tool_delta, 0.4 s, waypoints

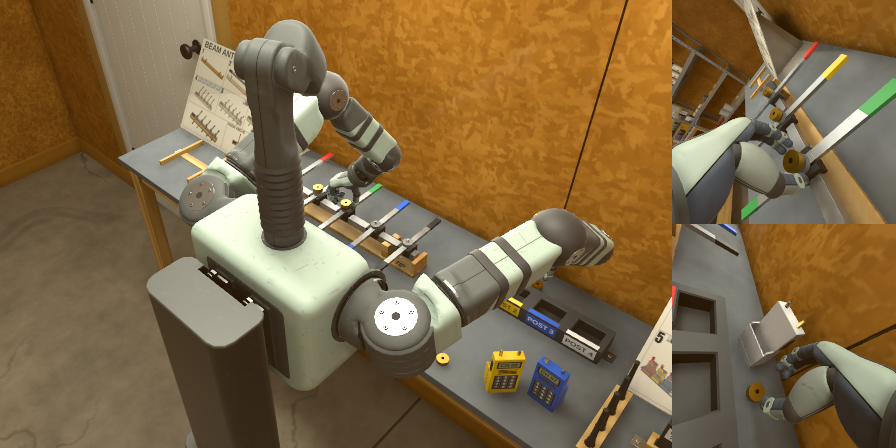R 458 967 967, -10 99 1, 5 -1 100, 35, tips 12 15 104, 20 63 105, 6 63 105, -9 34 55. L 7 940 1189, -1 100 0, 82 1 -58, 36, tips 12 -15 104, 20 -63 106, 5 -64 105, -9 -34 55. Base. Camera 1031, -1 65 76, 100 2 0

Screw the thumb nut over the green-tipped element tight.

R500500500500500500499t500500500i500500500m500500500r500500500 L500502500500499402488t500493500i500507500m500508500r500500499 B500500500
